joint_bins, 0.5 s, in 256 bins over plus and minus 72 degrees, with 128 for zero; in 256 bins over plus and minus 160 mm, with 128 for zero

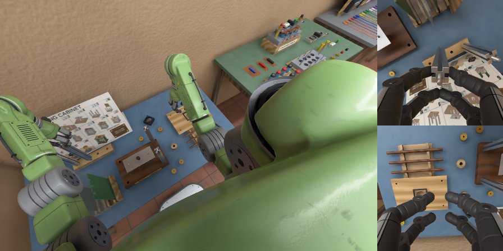R joints 7 -17 72 63 108 161 14, 474 -249 1057, 0 0 -100, 7 100 0, 15, tips 18 -16 147, 18 15 146, -18 15 146, -18 -15 146. L joints 10 22 49 35 131 133 0, 613 290 1047, 0 1 -100, 52 85 1, 16, tips 18 16 146, 18 -17 146, -18 -5 142, -18 5 142. Torso joints 845. Base. Camera 89 -36 1672, 39 -27 -88, -56 -83 0

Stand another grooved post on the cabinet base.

128 128 128 128 128 128 128 30 128 128 128 128 128 128 128 128 128 128 128 128 126 120 130 140 119 141 170 2 128 128 128 128 127 128 128 127 129 128 129 129 128 128 128 128
